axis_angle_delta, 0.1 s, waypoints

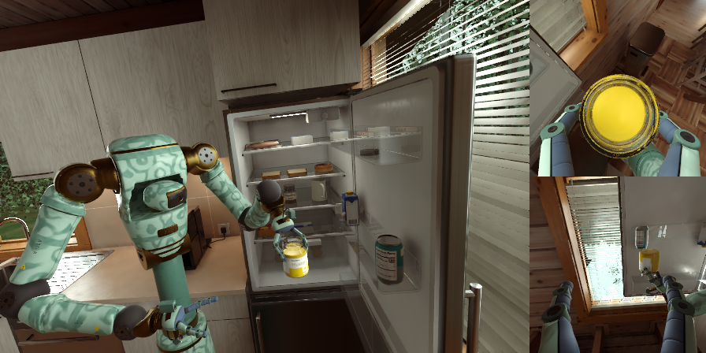R 340 -35 1279, 69 73 0, -73 69 0, 83, tips 0 -50 96, 0 49 97. L 409 177 1350, 59 -16 -79, -26 -96 0, 51, tips 0 32 96, 0 -30 97. Camera 791 -221 1661, -74 64 -20, 67 73 -12

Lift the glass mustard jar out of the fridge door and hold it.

right position: 0.1 0.2 0.2; rotation: 0.00 0.04 1.00 1.5; thumb: 0.0 0.0 0.0; index: 0.0 0.0 0.0
left position: -1.0 -6.6 -1.6; rotation: 0.00 0.01 -1.00 16.7; gripper: 3.7; thumb: 0.0 -3.4 -1.1; index: 0.0 4.5 -2.4
